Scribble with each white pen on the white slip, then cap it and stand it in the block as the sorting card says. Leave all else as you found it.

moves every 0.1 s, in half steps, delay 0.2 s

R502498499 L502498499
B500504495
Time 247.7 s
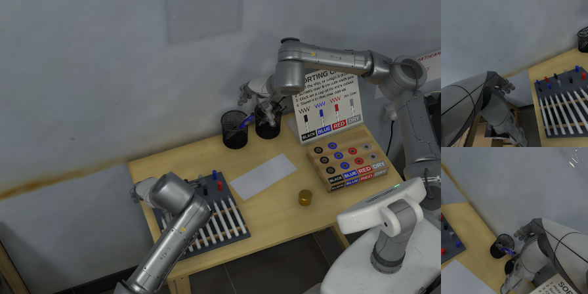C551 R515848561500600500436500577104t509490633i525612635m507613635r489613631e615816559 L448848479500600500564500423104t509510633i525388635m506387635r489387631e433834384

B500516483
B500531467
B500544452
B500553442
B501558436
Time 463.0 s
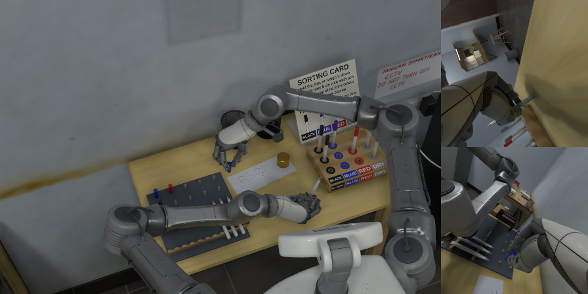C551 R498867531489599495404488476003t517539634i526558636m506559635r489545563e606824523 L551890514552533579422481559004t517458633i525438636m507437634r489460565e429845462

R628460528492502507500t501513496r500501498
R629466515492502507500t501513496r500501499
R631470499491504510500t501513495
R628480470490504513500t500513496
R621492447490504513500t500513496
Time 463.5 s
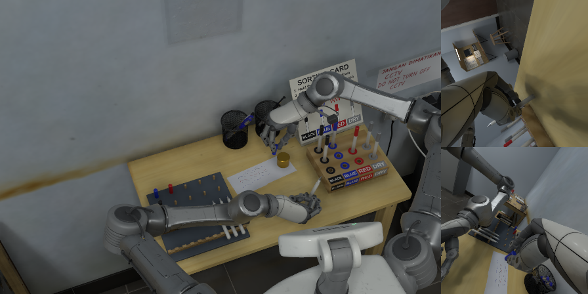C551 R532857538480598490405479479003t517539634i526558636m506559635r489546560e637825515 L552890514552533579422481559004t517458633i525438636m507437634r489460565e429845462

R604502437491504510500t500513496
R585508438492502507500t500513495
R560512450495500504500t500514495
R540514465496500501500t500513495
R520510481t500513496
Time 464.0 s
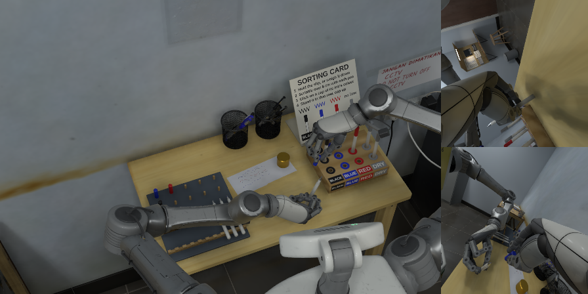C551 R559856524470594485407468484003t517539634i526558636m506559635r489546560e667825495 L552890514552533579422481559004t517458633i525438636m507437634r489460565e429845462

R509504490t500511496i498493497m500495497
Rt499508498i499494498m500496498
Rt499509497
Rt499509497
Rt499510497
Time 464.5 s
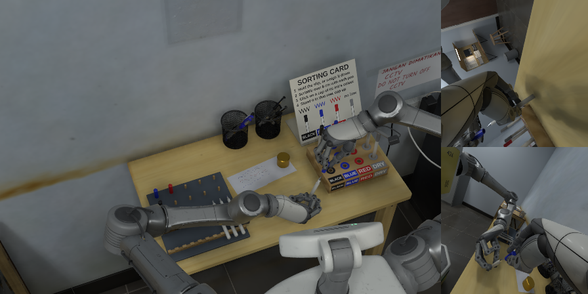C551 R563858521470594484407467485004t517538634i526558636m506559635r489546560e672823489 L551890514552533579422481559004t517458633i525438636m507437634r489460565e429845462

Rt499509497
Rt499509497
Rt499509497
Rt499509497
Rt499509497
Rt499509497
Rt499509497
R497498497t499509497
Rt499509497
Rt499509497
Rt499509497
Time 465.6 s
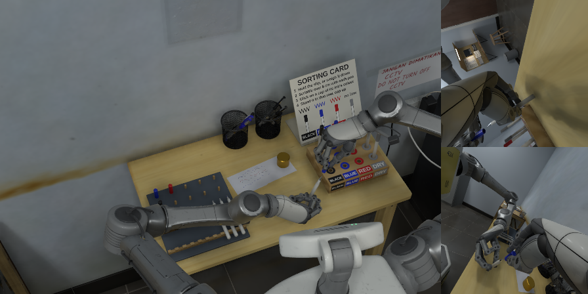C551 R563858521470594484407467485004t517538634i526557636m506559635r489546560e672824489 L552890514552533579422481559004t517458633i525438636m507437634r489460565e429845462

Rt499509497
R498502494499500503500t499509497
R498510490497500508500t499509497
R496518489497500508500t499509497
R494522490t499509497
R491526493t499509497
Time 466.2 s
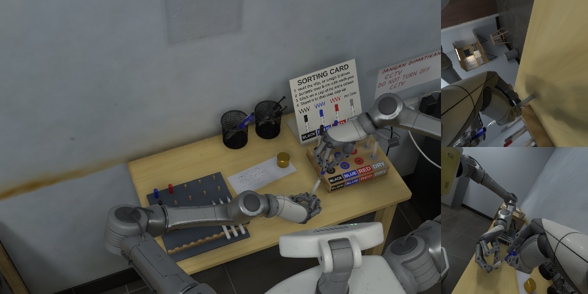C551 R563860520467593482408464486004t517538634i526557636m506559635r489546560e673825489 L552890514552533579422481559004t517458633i525438636m507437634r489460565e429845462

R491526493t499509497
R491522493t499509497
R491518495t499509497
R494512496t499509497
R497506497t499509497i498494497
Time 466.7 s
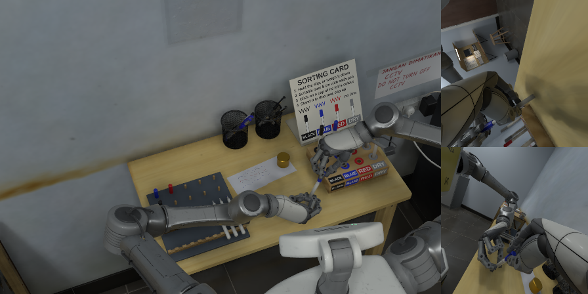C551 R560866519466592482408463486004t517538633i526557636m506559635r489546560e672828489 L552890514552533579422481559004t517458633i525438636m507437634r489460565e429845462

R499500496t499509497
Rt499509498
Rt499509497m500497498
Rt500505499i499497499m500498499
Rt500500499i500500501m500500501
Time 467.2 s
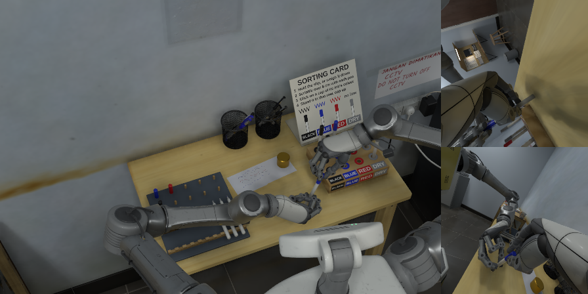C551 R560868518466592482408463486004t517538634i526557635m506559635r489546560e672829490 L552890514552533579422481559004t517458633i525438636m507438634r489460565e429845462

Ri500501500m500501500
Rt500499500
Ri500501499m500501499
Rt500499500i500501500m500502500
Rt499496500i500504500m500504500
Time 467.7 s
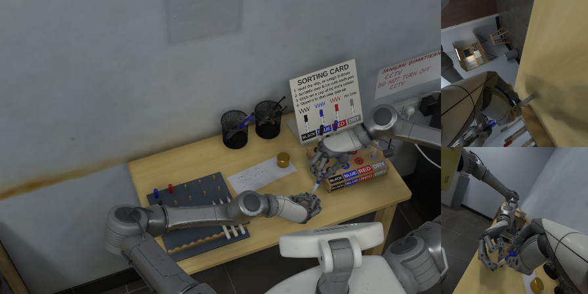C551 R560868518466592482408463486007t516536634i526559635m507560635r489546560e672829490 L552890514552533579422481559004t517458633i525438636m507438634r489460565e429845462

Rt499497500
Ri500505500m500504500r500499504
Ri500505500r500497507
R502492499t500501500r500498508
R506480500504500499500m500501500r500499506
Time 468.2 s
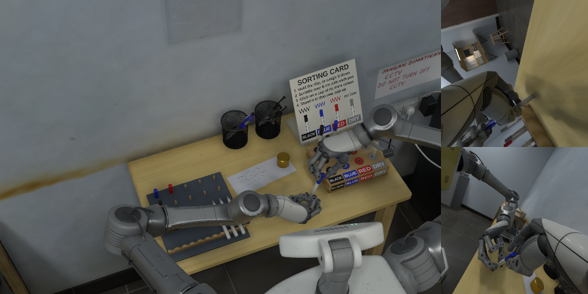C551 R560868518466592482408463486015t516533634i526564635m507565635r489546562e672829490 L552890514552533579422481559004t517458633i525438636m507437634r489460565e429845462

R510474503505500496500r500500504
R512474502505500496500
R515482505505500496500r500500502
R519494510
R517504510
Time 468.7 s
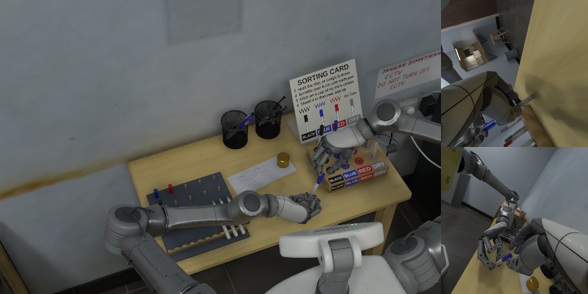C551 R562863519468594485407466485017t516534634i526567635m507567635r489544570e673826488 L552890514552533579422481559004t517458633i525438636m507437634r489460565e429845462

R509510505
R497512499
R487516494
R484518493t500500501
R486522493i500504502
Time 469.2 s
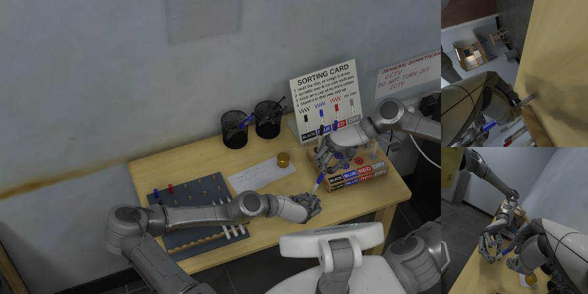C551 R565865521468594486407466485016t516534634i526565635m507567635r489544571e674826487 L552890514552533579422481559004t517458633i525438636m507438634r489460565e429845462

R489522494i501507503
Ri501512505
R491518495i502517506
Ri503520507
Ri503522507
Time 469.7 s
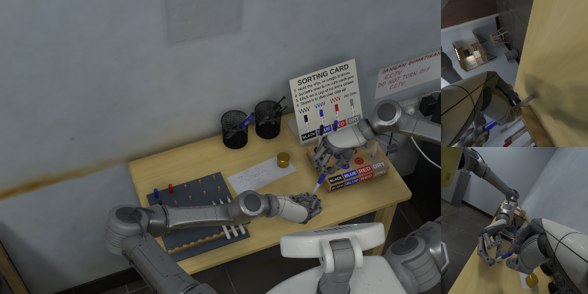C551 R563866521468594485407466485011t516534635i524555631m507567635r489544571e673827489 L552890514552533579422481559004t517458633i525438636m507437634r489460565e429846462

R500514496i503524507
R510504498i504525507
R511498500i503523506
R506494498i502516503
R495490493i501508501
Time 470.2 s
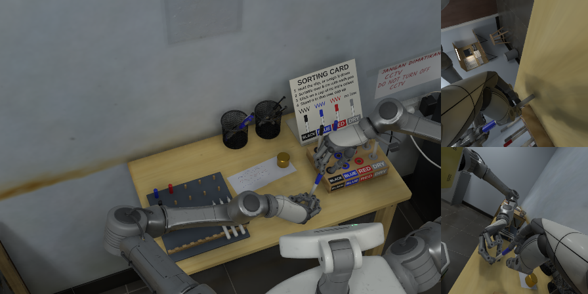C551 R565865521468594485407466484020t516534635i526572637m507567635r489544571e673826488 L551890513552533579422481559004t517459633i525438636m506438634r489460565e428846461

R484488487i499493499
R480494482i498486497
R483508485i498486497
R485520491i499492498
R489528494
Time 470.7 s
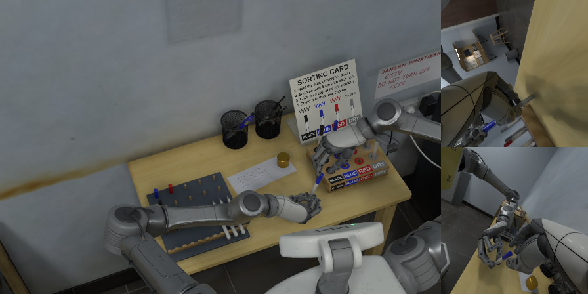C551 R562864519469594486407467484020t516534635i526573637m507567635r489544571e673825488 L552890514552533579422481559004t517459633i525438636m506438634r489460565e429845462

R491524493
hold
hold
R499498498
hold
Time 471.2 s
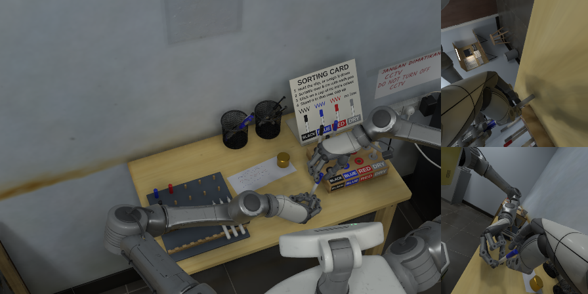C551 R560869518469594486407467484017t516534635i525568636m507567635r489544571e672828490 L552890514552533579422481559004t517459633i525438636m506438634r489460565e429845462

Rt501504500i500495500m500498501 Lt503487495i499508497m500505498
Rt501506500i500494500m500496501 Lt500501500i500501500m500501500
Ri500493499m500496500 Li500499500m500499500
Rt501506500i500493500m500494500
Rt501506500i500494500m500494500 Lt500499500i500499500m500499500
Rt500502499i500498499m500499499 Lt500500499i500499500m500499500
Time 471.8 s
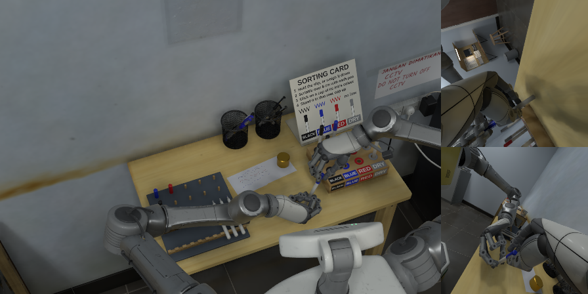C551 R560869518469594486407467484007t517539635i526561636m507563636r489544571e672828490 L552890514552533579422481559008t517461634i525437636m507437634r489460565e429845462

Rt501508497i499497498m500498498r500500499 Lt500503500i499496500m500496500
Rt502515494i498496497m500495496r500500497 Lt500503499
Rt501513495 Lt499503500i500497500r500500501
Rt501511496i499495498r500500497 Lt500502501r500498504
Rt501510497r500500497 Lt500502501
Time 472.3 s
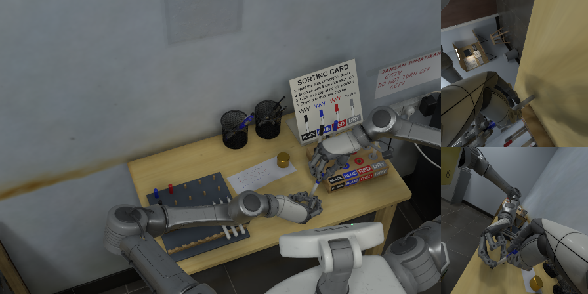C551 R560869518469594486407467484003t517542634i525559635m507562635r489544569e672828490 L552890514552533579422481559014t516464633i524433636m507433634r489460565e429845462

Rt500510497r500500497 Lm500500501r500498504
Rt500510497r500500497 L494492490i501500500r500498503
Rt500510497r500501497 L487482477t500501501
R505490502t500510497m499494498r500501497 L471472471493494499500
R514476514t500510497r500501497 L452464472477486496500t500501500
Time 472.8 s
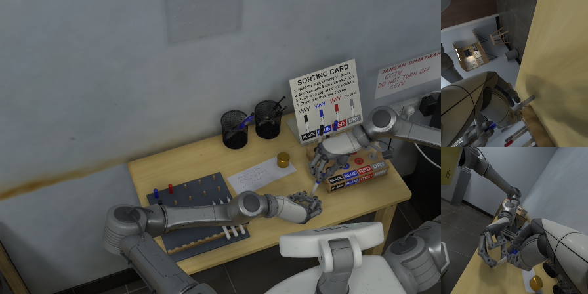C551 R560869518469594486407467484002t517542634i526559635m507562635r489544565e672828490 L551889513552533579422481559017t516466634i525432636m507432635r489457570e428845461

R515454516503506490500t500510497r500501497 L435460477460478492500
R506434509508514473500t500510497 L421458486446468489500
R507422506514520460500t500510497m500493497r500501499 L413462492439464488500
R522424511518522454500t500510497 L408470492436462487500
R552446527516520464500t500512495i499495498m500492496 L405484489436462487500
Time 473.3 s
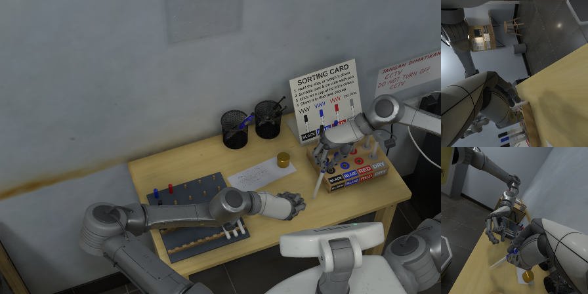C551 R563859522480598491403479490002t517542634i526558635m506562636r489546561e672822489 L535880507539556573411504545018t516467634i526432636m507432635r489456571e418830453

R586472547508510482500t500513495i499494498 L402494486436464487500
R584492565t500512496i499495499 L398506483437464489500
R549500584t500513495i498495498e488506518 L396518482435462489500
R507502592t500514495m500491496 L396524482437464489500
R484500593t500514495 L400526482442468491500
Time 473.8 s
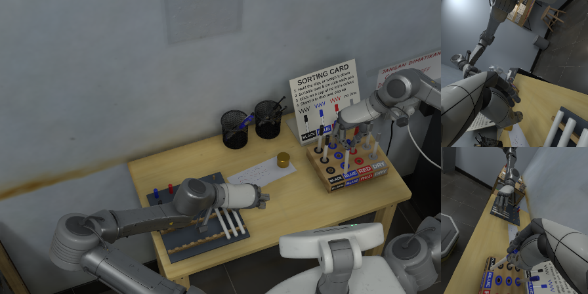C551 R580850534499600500400499500001t517542634i526557635m507562635r489546560e672812486 L508880502528586542405530502018t516467634i526432636m507433635r489456571e407814435

R482508574t500514495 L420528485457476494500
R487518544t500514495 L455532490475486497500
R495522519t500514495 L480530493487494499500
R497514508t500513495 L494518496
Rt500513495 L497508497498498501500
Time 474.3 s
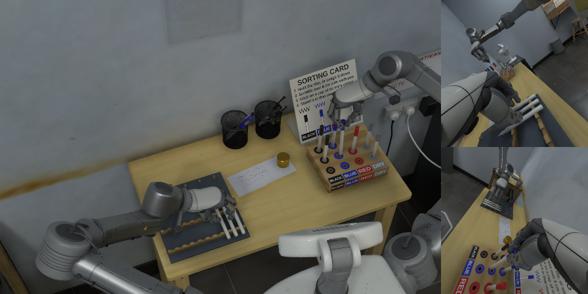C551 R578852553500600500400500499001t517543634i525558635m507562635r489546560e663815497 L489888497529595512410532469018t516467634i526432636m507433635r489456571e404808425

Rt500513495 L499502498
Rt499514495
Rt499514495
Rt499513495
Rt499509497i500497499m499493496 L499498498
Rt499509497
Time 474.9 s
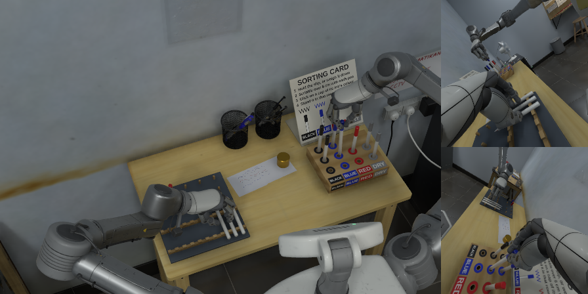C551 R578854553500600500400500499001t517542634i525558635m507562635r489546560e662816498 L488889497529595511411531467018t516467634i526432636m507433635r489456571e404809426

Rt499509497
Rt498509497i499498499m500493497
Rt498509497
Rt498509497
Rt498509497
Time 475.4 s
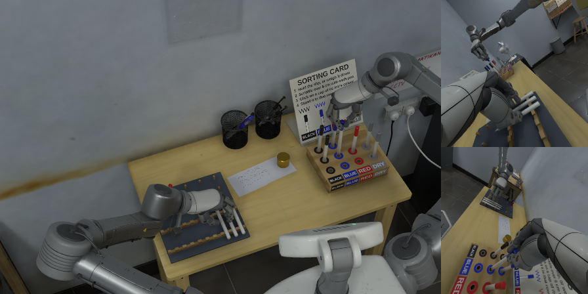C551 R578854553500600500400500499002t517542634i526558635m506562635r489546560e662816498 L488889497529595511411531467018t516467634i526432636m507433635r489456571e404809426

Rt498509497 L497498497
Rt498509497
Rt498509497 L499498498
Rt498509497
Rt498509497 L499502498t500499500i500502499m500502500
R502500499t498509497 L497512499t500498499i500503499m500501499
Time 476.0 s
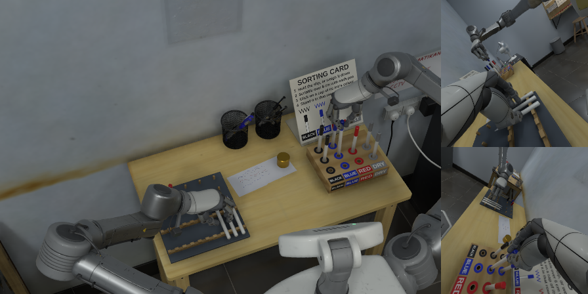C551 R578854553500600500400500499002t517542634i525558635m507562635r489546560e662816498 L488889497529595511411531467018t516467634i526432636m507433635r489456571e404808426

R504502500t498509497 L497522499t501490497i499507498m500505498r500500499
R503504501t498509497 L497524499501502502500t500498500i500500501m500501500r500500501
R500504500t498509497 L499520498t500495499i499502499m500503499r500500499
R499504498t497509497 L499516498500500500500t501487496i499506498m500507498r500500497
R500502496t497509497 L499512498t499503501i500498500m500498501r500500501
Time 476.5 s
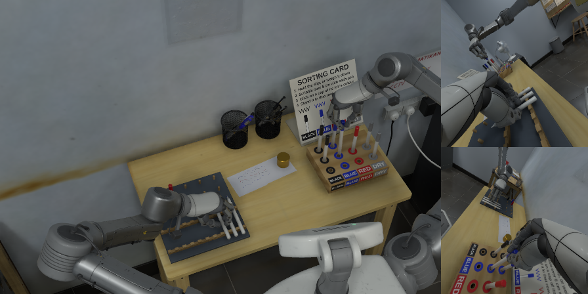C551 R578855554500600500400500499002t517542634i525558635m507562635r489546560e663817498 L488894497528595511410530468009t517462633i525436635m507436634r489457571e404811427

R500502496t497509497 L499510496r500500502
R499502498t497509497 L499510496t498508503i501496502m500496502
R497502499t497509497 L497506499t499505502m500498501
R499504498t497509497 Lt499506502
R499504498t497509497 Lt499507502i500500499
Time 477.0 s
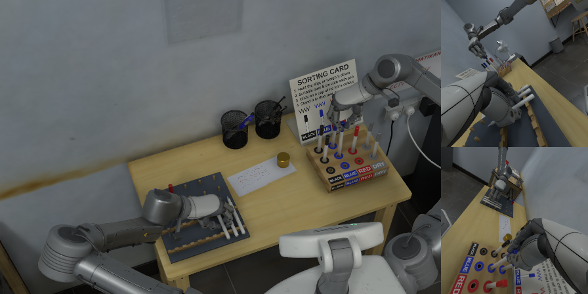C551 R578856554500600500400500499002t517542634i525558635m507562635r489546560e663817498 L488896497529595511410531468010t517461633i526434636m507434635r489456572e403813427

R499504498t497509497 Lt498508502
R499506498t497509497 Lt498509502i500501499
R499506498t497509497 Lt498510502
Rt497510497 Lt498511502
Rt497510497 Lt498512502
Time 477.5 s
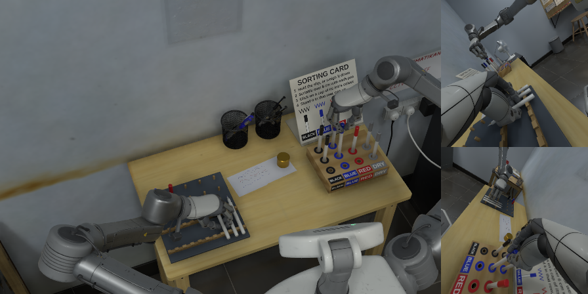C551 R578858554500600500400500499002t517542634i525558635m507562635r489546560e663818498 L487896497529595510410531468010t517460633i526434635m507434636r489456572e403813427

R499498498t497510496 Lm500499500
Rt497511496i499497499m500492496 Lt498513503
R499500498t497511496 Lt499508502i500501500m500501500
R499504498t497511496 Lt500501501i500504500m500504500
R502510499t497511496i499496499 Lt500499501
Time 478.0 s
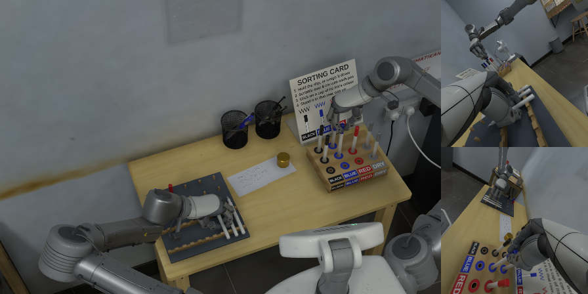C551 R579858554500600500400500499002t517542634i525558635m507562635r489546560e663818498 L488896497529595510410531468011t517461633i526434635m507434635r489456572e403813427

R502512499t497512496m499491496 Li499500500m500500499
R502512499501500502500t497512496 Lt500499501m500500499
R499512498t497512496 L499506498t500498499i499505498m500504498
R499512498t497512496 Lt501488495i498512497m499511496r500500497
R499510498t496512496 Lt502478489i497517494m499516493
